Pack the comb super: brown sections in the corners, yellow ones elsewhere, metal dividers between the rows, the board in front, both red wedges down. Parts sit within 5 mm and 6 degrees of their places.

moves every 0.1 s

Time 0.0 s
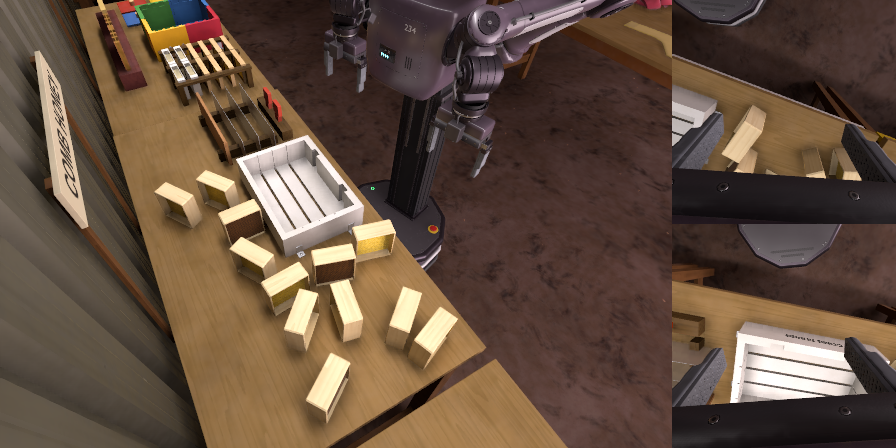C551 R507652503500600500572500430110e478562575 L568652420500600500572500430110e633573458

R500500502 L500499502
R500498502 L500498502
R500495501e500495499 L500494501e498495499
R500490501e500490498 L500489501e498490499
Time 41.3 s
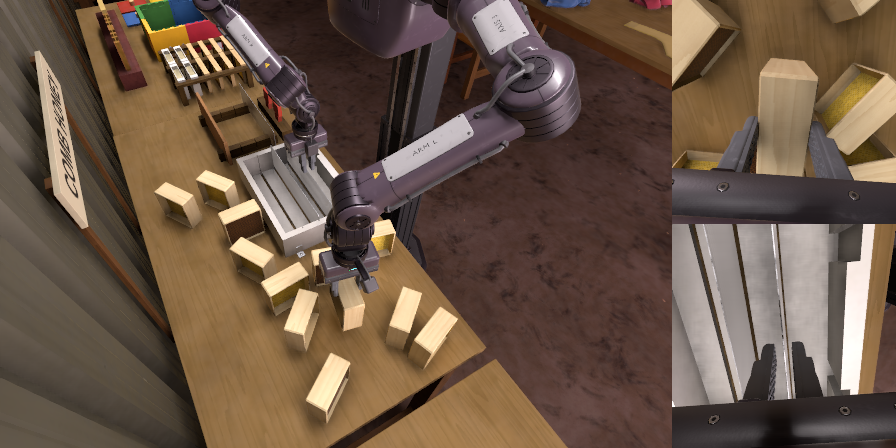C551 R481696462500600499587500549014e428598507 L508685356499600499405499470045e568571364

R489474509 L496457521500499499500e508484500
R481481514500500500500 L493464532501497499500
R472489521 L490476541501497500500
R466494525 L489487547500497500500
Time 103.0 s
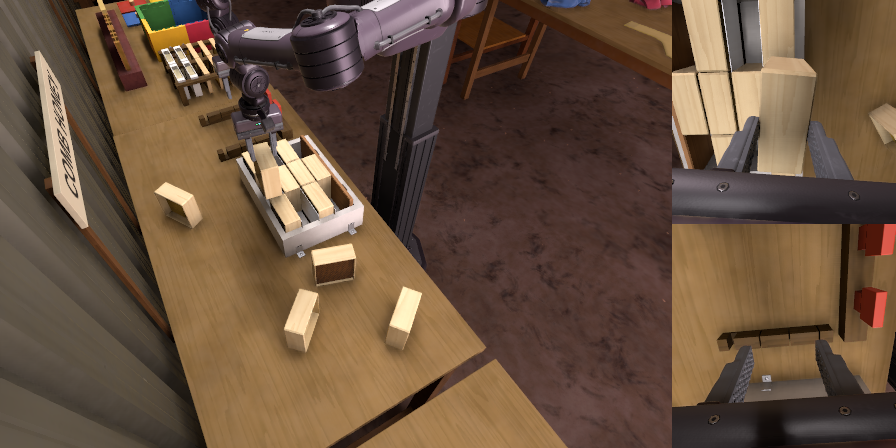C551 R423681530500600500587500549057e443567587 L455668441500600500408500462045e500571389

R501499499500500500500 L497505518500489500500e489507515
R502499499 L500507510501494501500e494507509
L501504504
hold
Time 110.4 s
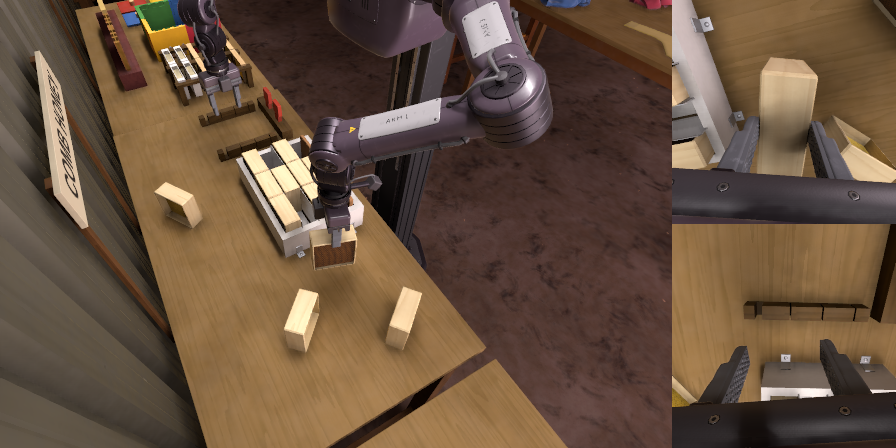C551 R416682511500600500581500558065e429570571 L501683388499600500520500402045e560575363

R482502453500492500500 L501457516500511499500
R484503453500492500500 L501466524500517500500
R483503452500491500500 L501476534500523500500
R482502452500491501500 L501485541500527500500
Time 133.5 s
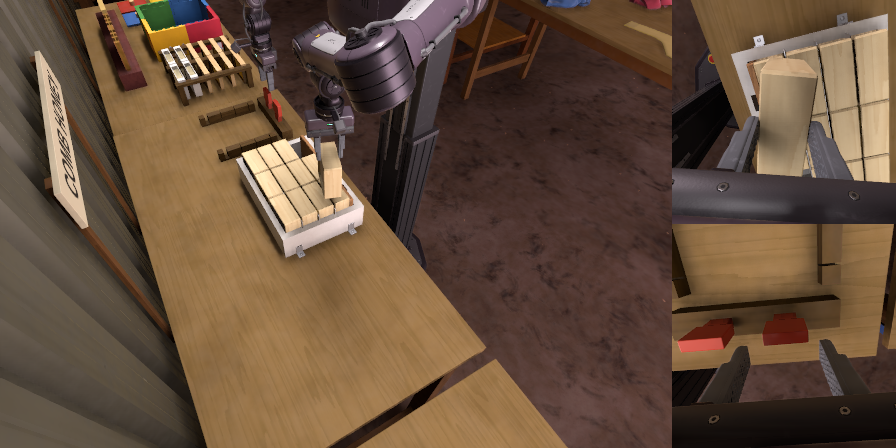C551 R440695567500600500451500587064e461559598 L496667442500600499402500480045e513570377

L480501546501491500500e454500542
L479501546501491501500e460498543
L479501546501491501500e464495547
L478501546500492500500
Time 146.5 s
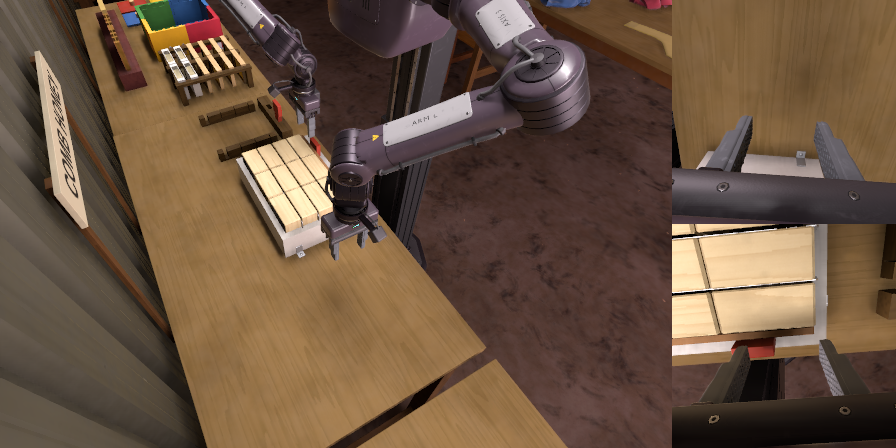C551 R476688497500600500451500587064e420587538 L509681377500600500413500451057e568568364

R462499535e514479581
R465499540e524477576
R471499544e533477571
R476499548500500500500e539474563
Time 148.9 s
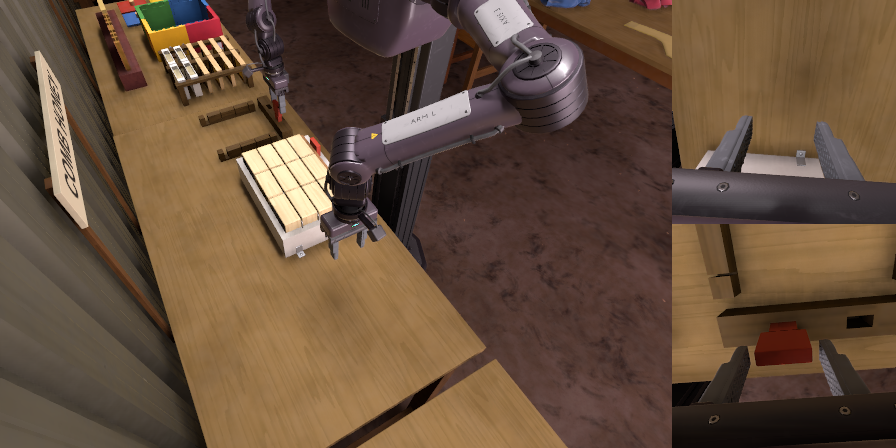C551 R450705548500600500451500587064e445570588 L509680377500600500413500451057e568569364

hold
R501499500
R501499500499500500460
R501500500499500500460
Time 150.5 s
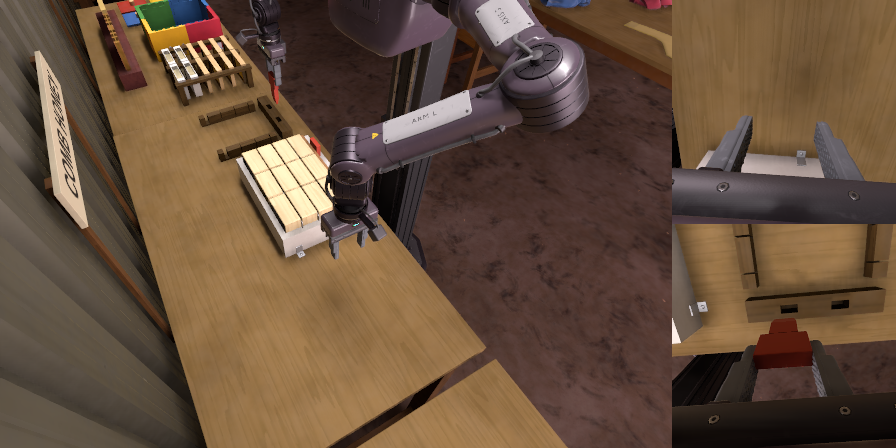C551 R451675544499600499451500587046e464555599 L509680377500600500413500451057e568569364

R502466466
R502480456
R502491450
R504497449
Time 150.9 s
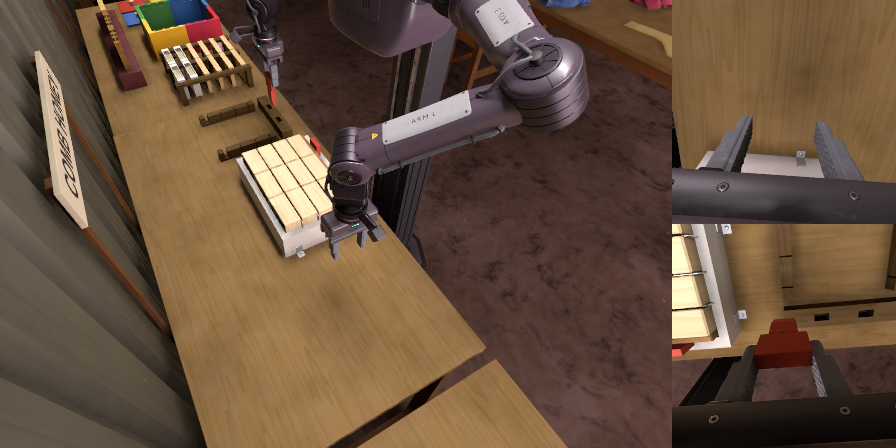C551 R451667527500600500451500587046e452562593 L509681377500600500413500451057e568569363

R510500449
R516502450
R522502452e455532436
R528501455e461524428
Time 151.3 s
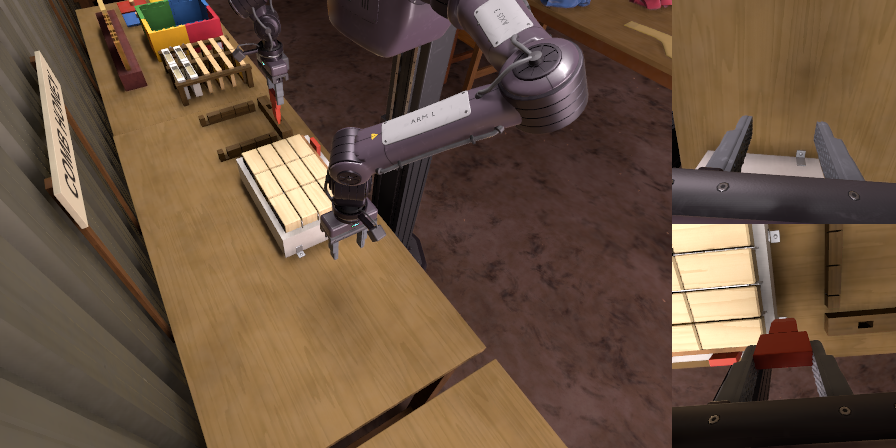C551 R458668502500600499451500587046e430578570 L509680377500600500413500451057e568569364

R533501458e467515420
R536502461e475505413
R538502463e485497409
R539502463e496490408
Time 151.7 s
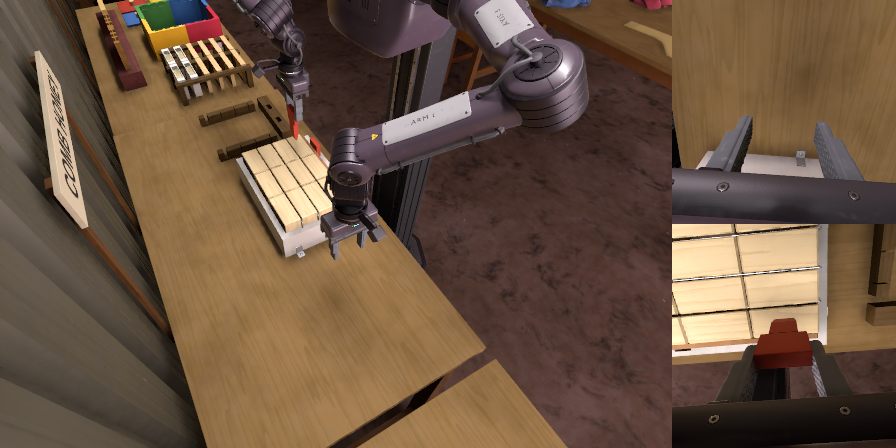C551 R474669485500600500451500587046e418581532 L509681377500600500413500451057e568569364

R540501464e508486411
R540501464e518483417
R539501465e527480425
R538501465e533486437
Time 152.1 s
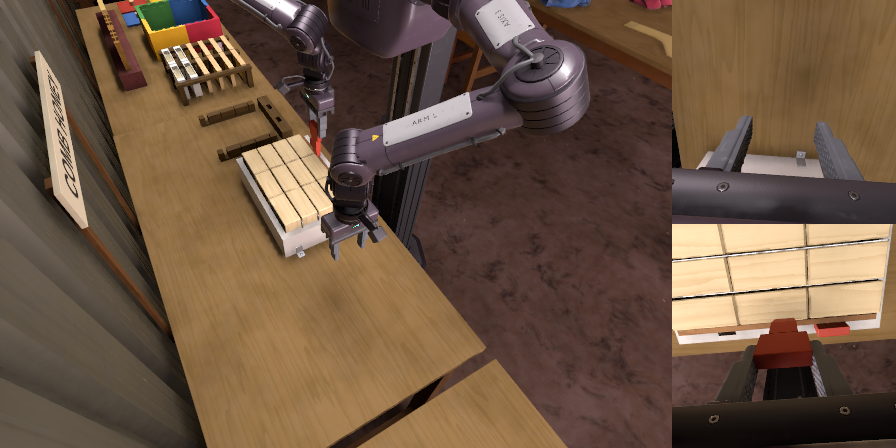C551 R491670468499600500451500587046e426574494 L509681377500600500413500451057e568569364

R537501466e532500453
R535501468e532506463
R530502473
R523504480
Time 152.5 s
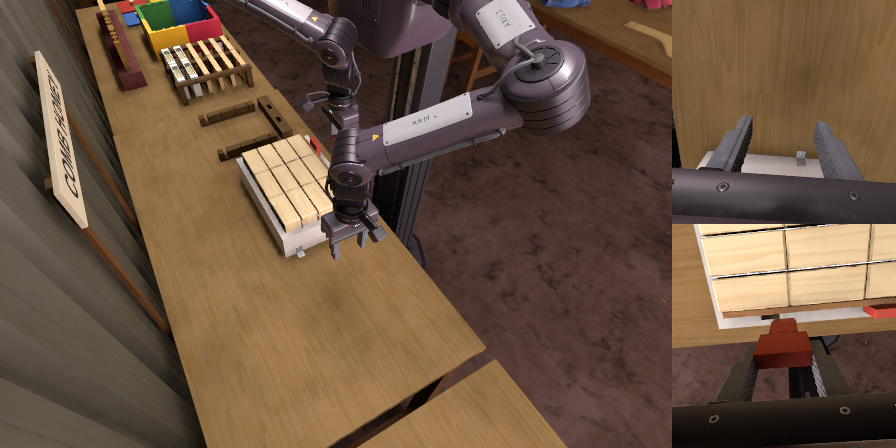C551 R504671455500600500451500587046e439575476 L509681377500600500413500451057e568568364

R516507487
R508511494
R503510498
R501505501500500500500
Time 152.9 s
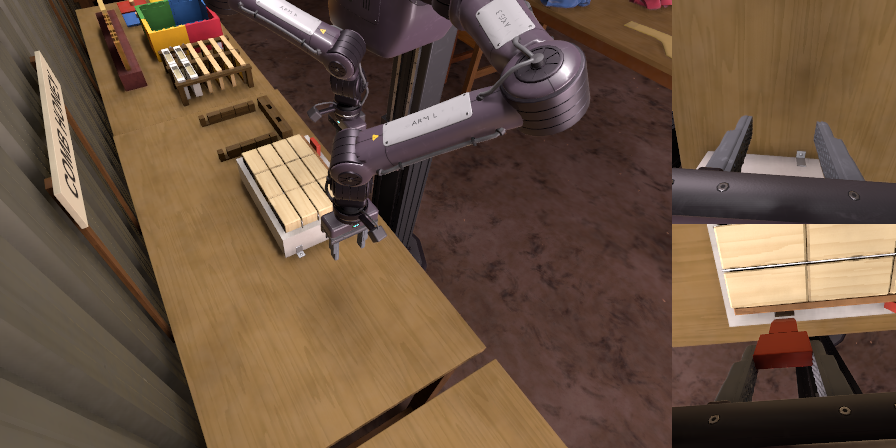C551 R508675451500600500451500587046e444578473 L509681377500600500413500451057e568568364

hold
hold
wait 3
R499500503
hold
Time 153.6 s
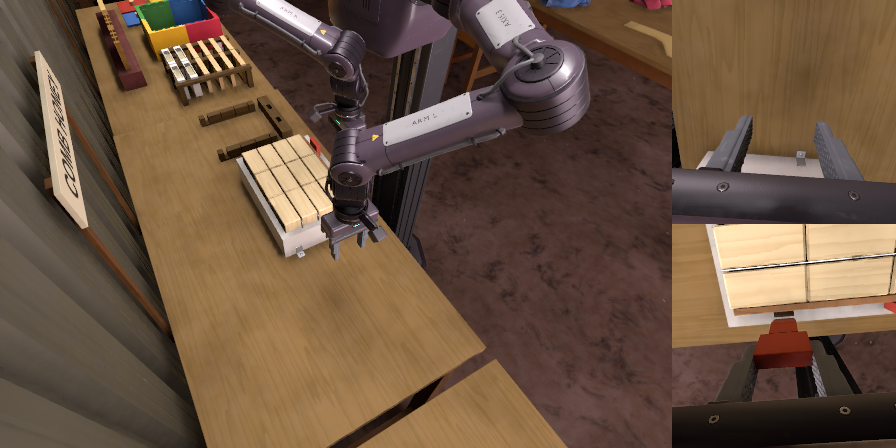C551 R508675451500600500451500587046e444578473 L509681377500600500413500451057e568568364

R500499502
hold
hold
R500508501
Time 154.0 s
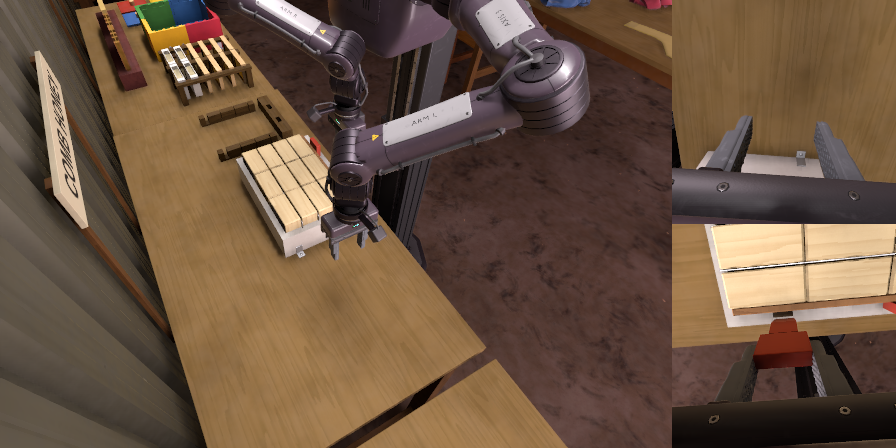C551 R508676451500600500451500587046e444578473 L509681377500600500413500451057e568568363

R500516501
R501520501
R500522501
R500521501
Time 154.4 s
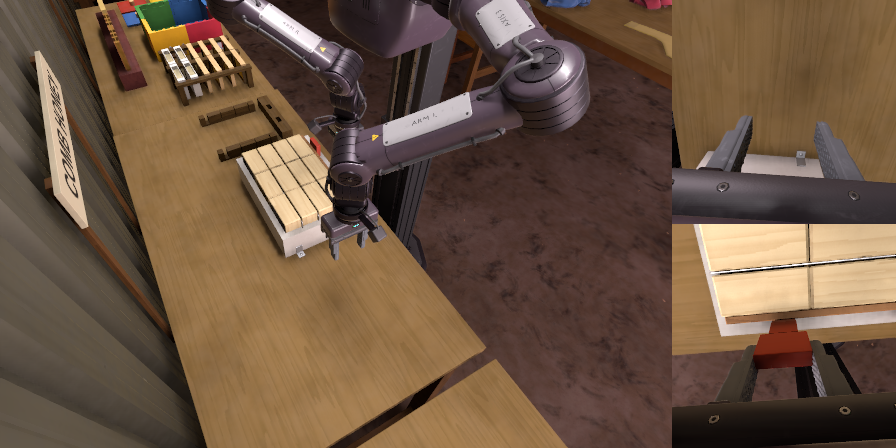C551 R508685451500600500451500587046e445583473 L509681377500600500413500451057e568568363

R501519502e502516504
R500516502e500520508
R499514501e501517507
R498517502e501516507
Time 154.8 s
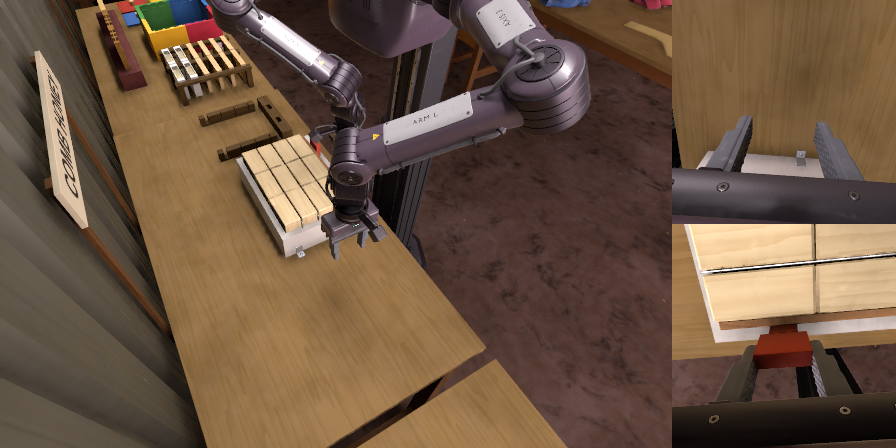C551 R508692451500600500451500587046e446590475 L509680377500600500413500451057e568568364

R498518502e502520509
R499518502e502516507
R499518502e504511503
R499518502e504510503
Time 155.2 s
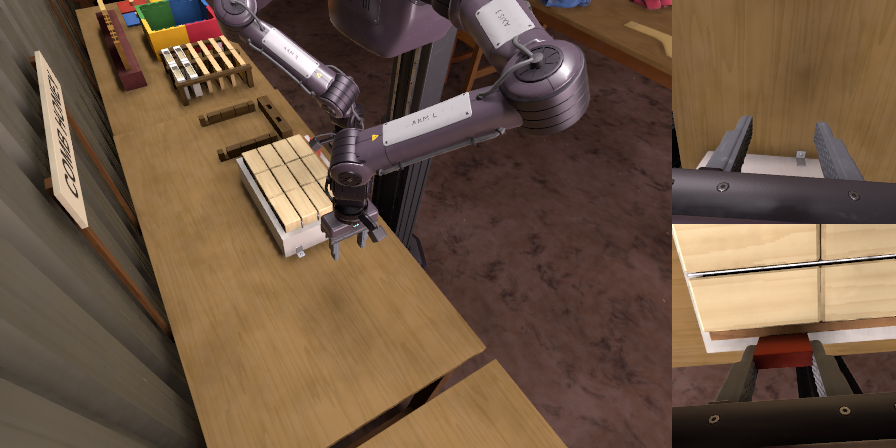C551 R508698451500600500451500587046e447596478 L509681377500600500413500451057e568569363

R499517502e504514506
R499517502e503515508
R499515502e503513507
R499513502e503510504
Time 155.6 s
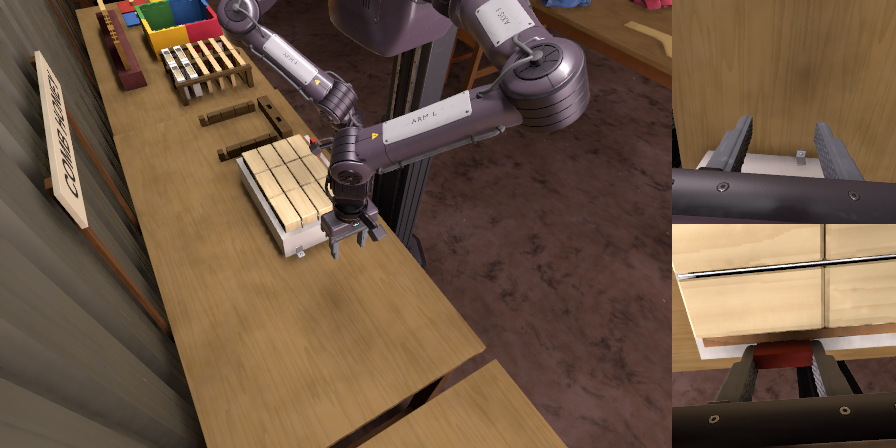C551 R508701451500600499451501587046e447600480 L509680377500600500413500451057e568568363

hold
R499508502
R499504502
R499503502
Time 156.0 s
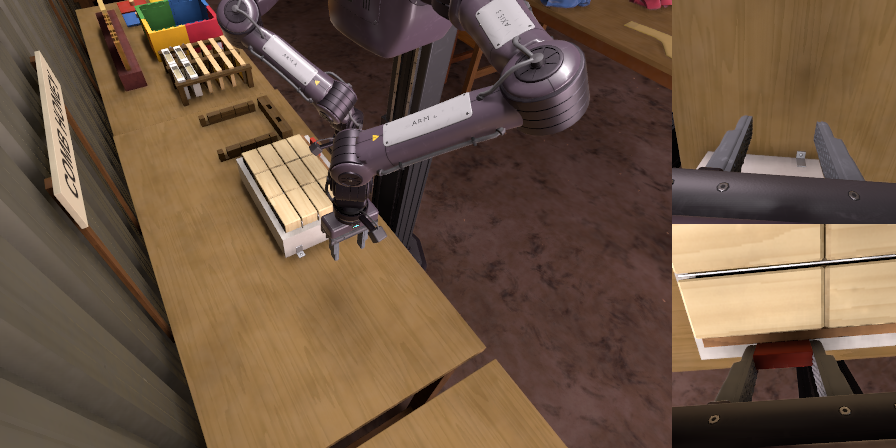C551 R508701451500600499451501587046e447601481 L509681377500600500413500451057e568569364

hold
hold
hold
R499500502
R499498502
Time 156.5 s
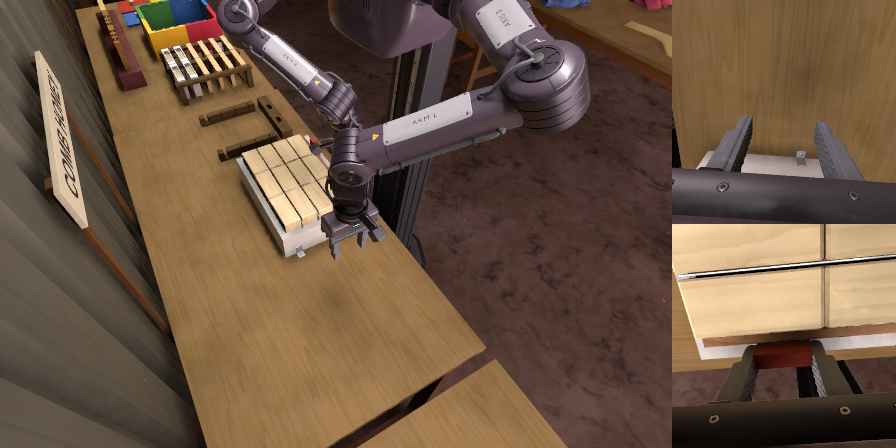C551 R508701451500600499451501587046e447601481 L509681377500600500413500451057e568569364

hold
R499499502
R499503502
R499507502
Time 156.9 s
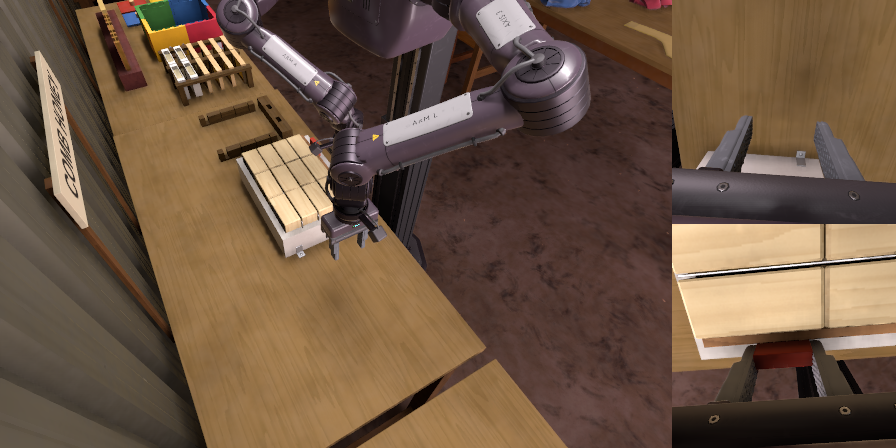C551 R508701451500600499451501587046e447601481 L509680377500600500413500451057e568568364

R499508502
R499507502
R499506502
R499504502501500500512
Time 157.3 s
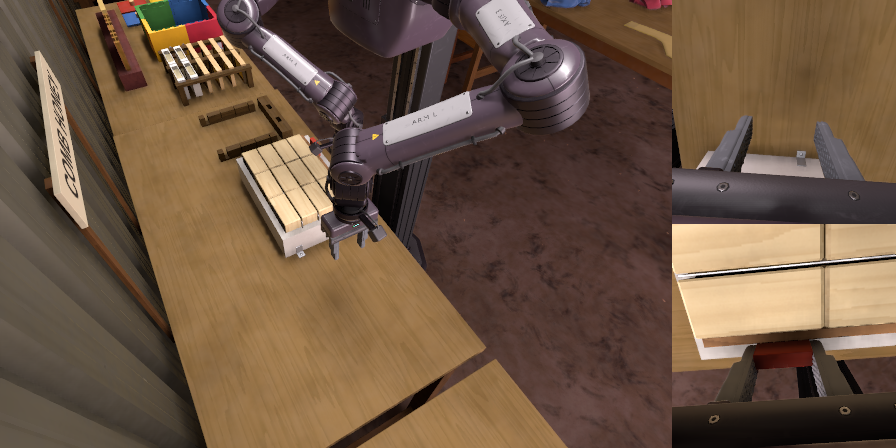C551 R508701451500600499451501587046e447601481 L509681377500600500413500451057e568569364

hold
hold
hold
R501498501500500500500
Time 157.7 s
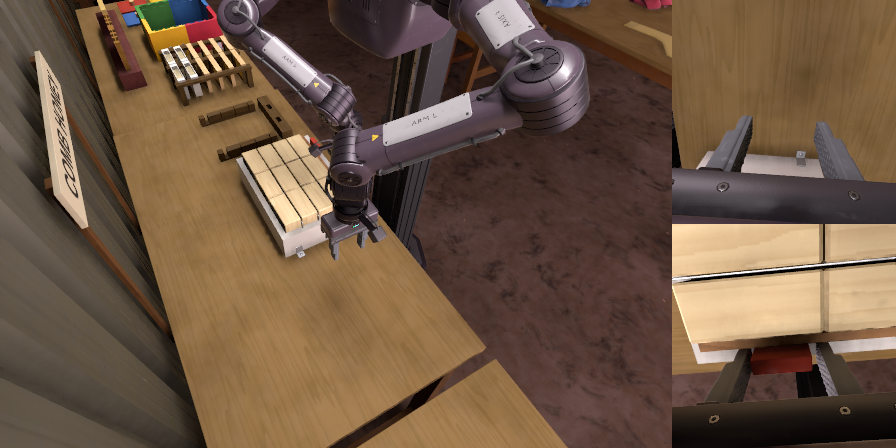C551 R508702451500600500451500587058e447601481 L509681377500600500413500451057e568569364

R501490501
R501481502
R498474504
R495471506500500500512
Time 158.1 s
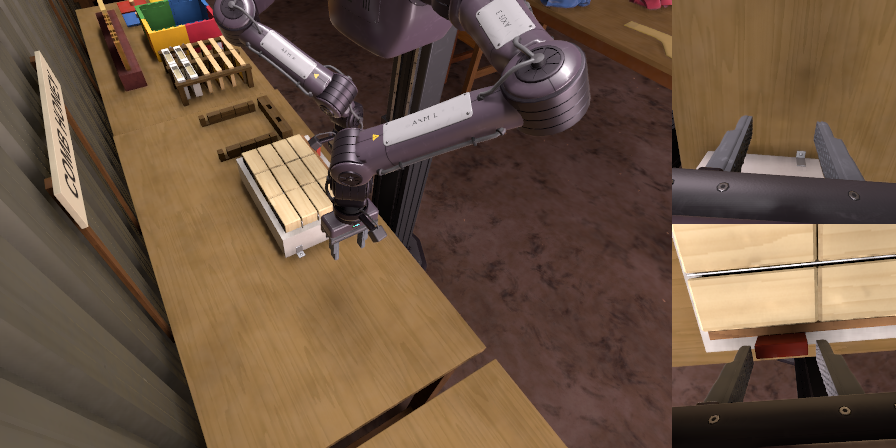C551 R508695452500600500451500587058e445598481 L509681377500600500413500451057e568569364

R488476513
R480483520
R472488527
R467491532
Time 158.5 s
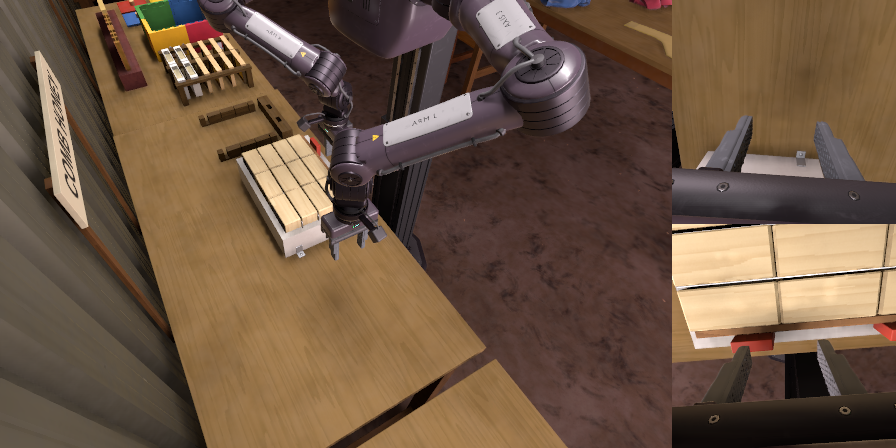C551 R499687459500600500451500587068e436593488 L509681377500600500413500451057e568569364

R465492535e470482536
R464492536
R464492536
R464492536
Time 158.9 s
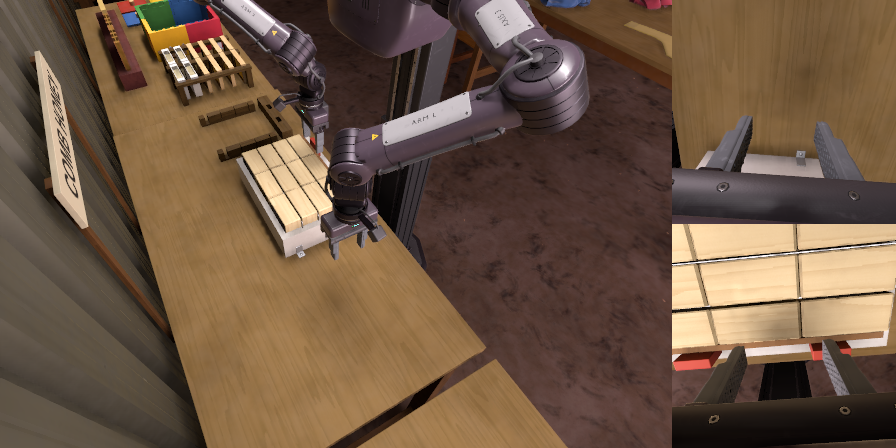C551 R483683475500600500451500587070e423585507 L509681377500600500413500451057e568569364

R464492536
R464492536
R464492535
R463492535e504484572
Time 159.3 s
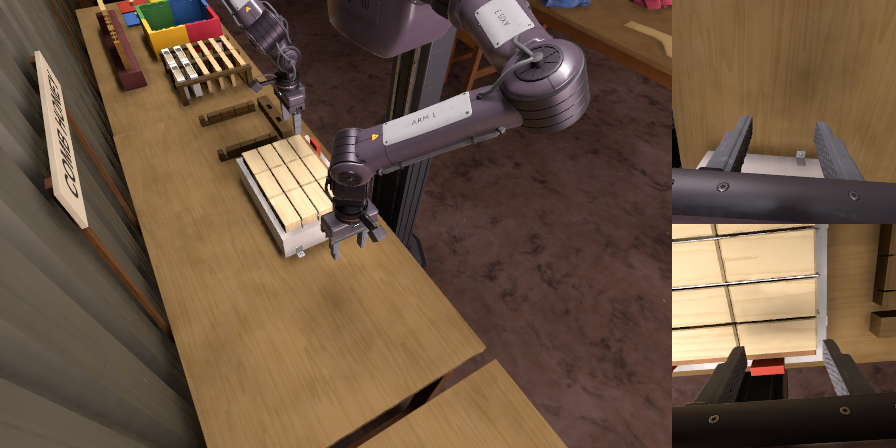C551 R467679490500600500451500587070e417575534 L509681377500600500413500451057e568569364

R464492536e514490578
R464492537e523491574
R463492537
R463491535
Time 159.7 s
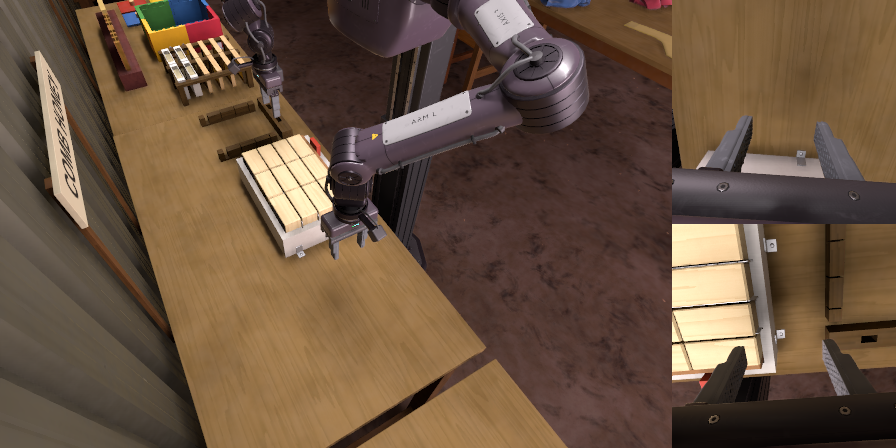C551 R452676504500600500451500587070e427570567 L509681377500600500413500451057e568568364

R463491535
R464492534
R468493531
R472494527
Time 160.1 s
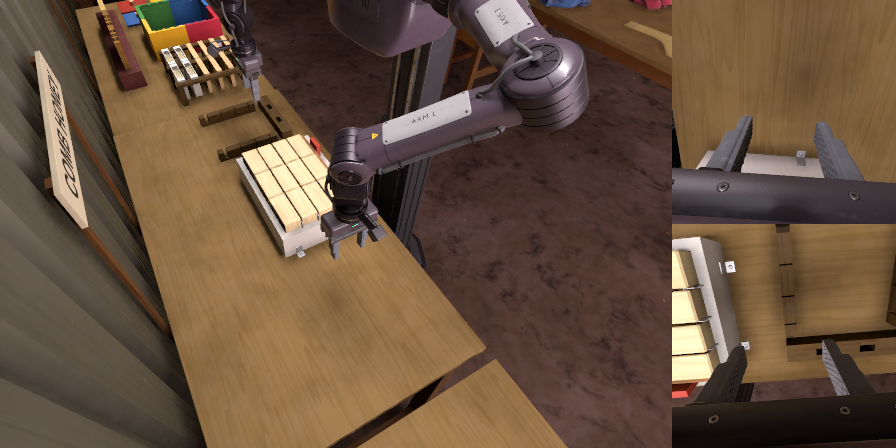C551 R434672520500600500451500587070e441567585 L509680377500600500413500451057e568568364

R480495521
R487496513
R494498506
hold
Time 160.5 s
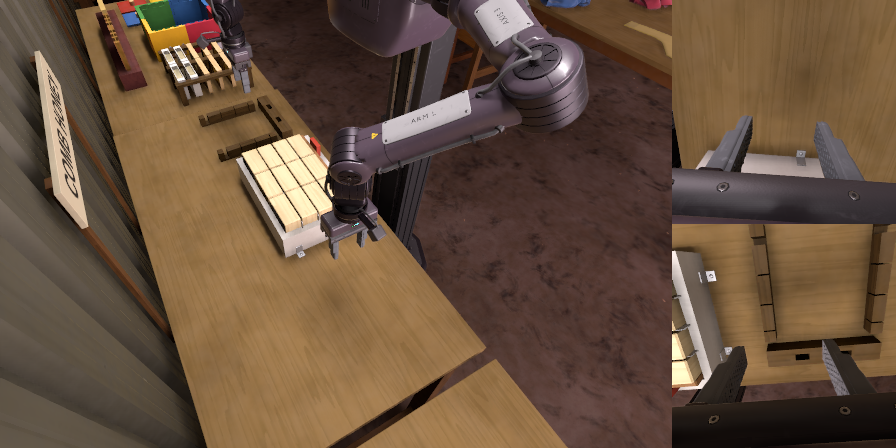C551 R428671527500600500451500587070e447566590 L509680377500600500413500451057e568568364

hold
hold
hold
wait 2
R502500500
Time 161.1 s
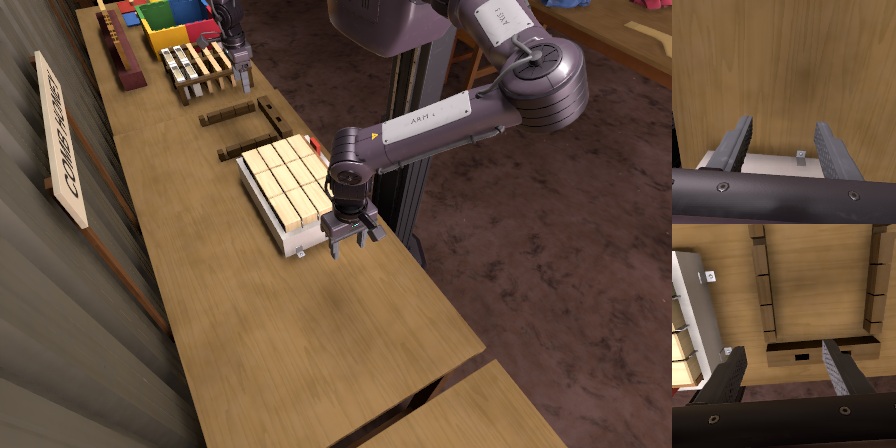C551 R428671527500600500451500587070e446566590 L509680377500600500413500451057e568568364

hold
hold
hold
hold
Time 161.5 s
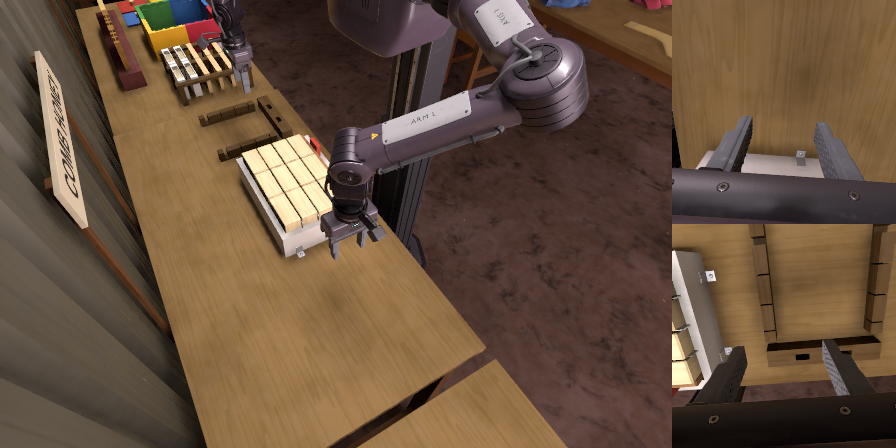C551 R428671527500600500451500587070e446566590 L509680377500600500413500451057e568568364

hold
hold
hold
hold
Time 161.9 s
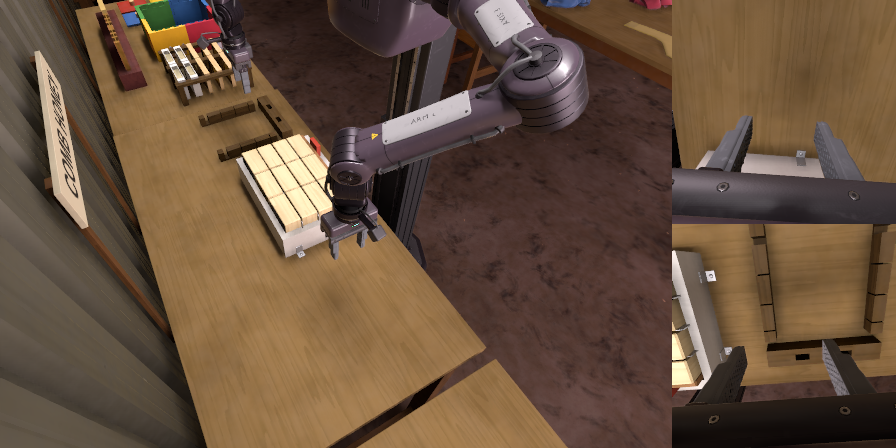C551 R428671527500600500451500587070e446566590 L509680377500600500413500451057e568568364

done
